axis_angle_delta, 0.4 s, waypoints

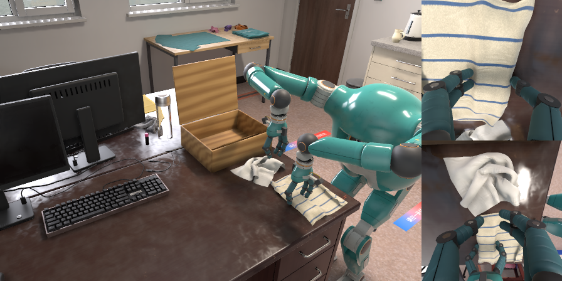R 446 -157 117, 0 0 -100, -100 -2 0, 26, tips 0 -22 146, 12 21 147, -12 21 147. L 468 9 20, 0 -1 -100, 100 3 0, 63, tips 0 41 145, 12 -40 146, -12 -40 146. Base. Camera 1256 599 810, -48 -72 -51, -83 55 1

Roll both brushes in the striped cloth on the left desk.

right gripper: 2.6; thumb: 0.0 0.0 0.0; index: 0.0 0.0 0.0; middle: 0.0 0.0 0.0
left position: 0.0 0.0 -0.2; gripper: 6.4; thumb: 0.0 0.0 0.0; index: 0.0 0.0 0.0; middle: 0.0 0.0 0.0
